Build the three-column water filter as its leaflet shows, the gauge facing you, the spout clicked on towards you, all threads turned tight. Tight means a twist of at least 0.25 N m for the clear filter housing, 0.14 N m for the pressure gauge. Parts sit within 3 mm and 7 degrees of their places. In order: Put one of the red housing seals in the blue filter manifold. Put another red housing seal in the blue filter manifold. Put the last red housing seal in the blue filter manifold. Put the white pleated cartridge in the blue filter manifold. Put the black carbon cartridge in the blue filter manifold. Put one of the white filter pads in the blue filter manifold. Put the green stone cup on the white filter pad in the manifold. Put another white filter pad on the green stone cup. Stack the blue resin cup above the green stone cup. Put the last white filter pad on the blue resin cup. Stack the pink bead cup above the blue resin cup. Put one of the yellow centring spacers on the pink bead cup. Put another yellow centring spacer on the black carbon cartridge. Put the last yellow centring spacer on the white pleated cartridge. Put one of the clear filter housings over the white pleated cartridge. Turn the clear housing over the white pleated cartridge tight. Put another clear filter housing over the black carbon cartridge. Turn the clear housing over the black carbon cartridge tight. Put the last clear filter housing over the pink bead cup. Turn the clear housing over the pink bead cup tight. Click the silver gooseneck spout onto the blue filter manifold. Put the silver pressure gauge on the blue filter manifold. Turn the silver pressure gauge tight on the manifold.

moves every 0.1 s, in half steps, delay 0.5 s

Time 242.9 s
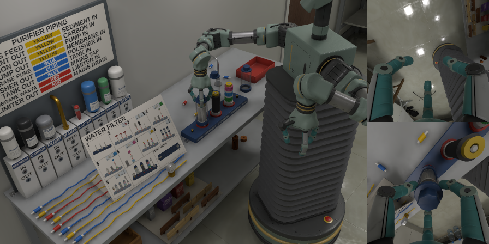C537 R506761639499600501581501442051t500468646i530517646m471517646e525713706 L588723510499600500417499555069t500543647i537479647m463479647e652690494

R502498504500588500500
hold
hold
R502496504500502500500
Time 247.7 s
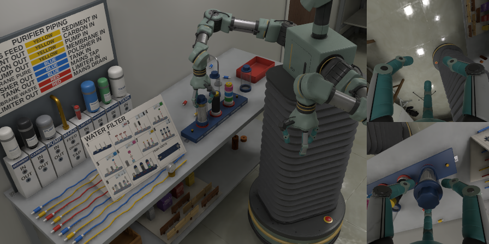C537 R506761639501600500400501507063t500461646i535520646m466520646e526688706 L588723510499600500417499555069t500543647i537479647m463479647e652689493

Rt500508498i488494497m511493497
Rt500499501i500501500m503498501
Rt500499501
Rt500506499i491495498m507496499
Rt500516495i479488493m518490493
Rt500523492i471483487m526485487
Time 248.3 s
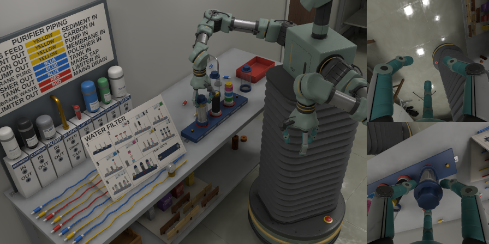C537 R506761639501600500400501507055t500464646i532518646m470517646e526688706 L588723510499600500417499555069t500543647i537479647m463479647e652689493

R502498502500524500500t500521492
R502498502500570500500
R502498502500610500500
R500498504500628500500
R500498504500632502500
R500498504500632502500
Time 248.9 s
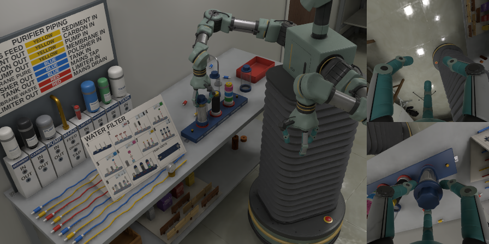C537 R506761639501600500400501508051t500466646i530518646m473516646e526688706 L588723510499600500417499555069t500543647i537479647m463479647e652689493

R500498502500634500500
R498498504500634500500
R498498504500634500500
R498498504500634502500
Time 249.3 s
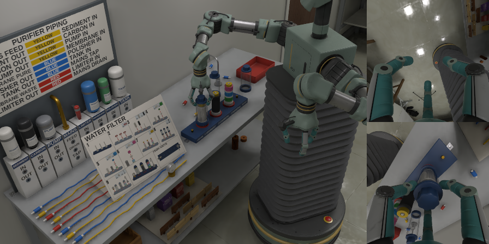C537 R506761639501600499426501567051t500466646i530518646m472515646e526691707 L588723510499600500417499555069t500543647i537479647m463479647e652689493

R498498504500634502500
R498498504500634500500i475484488m526488488e498534498
R499498506500632500500
R499498506500632500500
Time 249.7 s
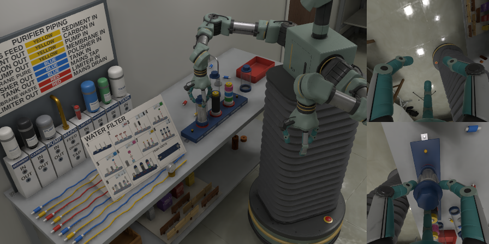C537 R506761639500600499500501600051t500466646i529517646m472515646e525695707 L588723510499600500416499555069t500543647i537479647m463479647e652689493

R499496506500634500500
R499498506500634500500
R499498508500634500500
R501498508502634500500
